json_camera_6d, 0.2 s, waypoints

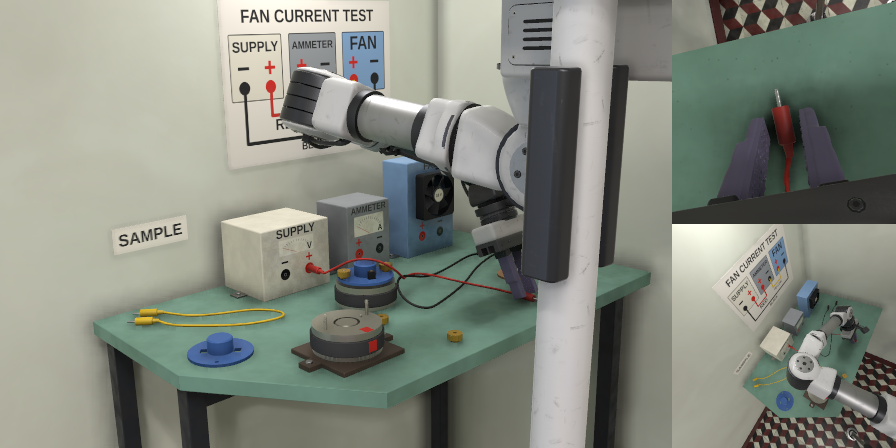R 316 109 1246, 32 95 -8, -75 19 -64, 24. Base. Camera 435, -3 -97 -24
{"arm": {"position": [0.316, 0.109, 1.246], "rotation": [0.586, -0.263, -0.767, -0.747, 0.194, -0.636], "gripper": 0.024}, "base": [0.000, 0.000, 0.000]}

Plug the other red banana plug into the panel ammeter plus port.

{"arm": {"position": [0.317, 0.115, 1.248], "rotation": [0.586, -0.261, -0.767, -0.746, 0.195, -0.637], "gripper": 0.000}, "base": [-0.001, 0.000, 0.000]}
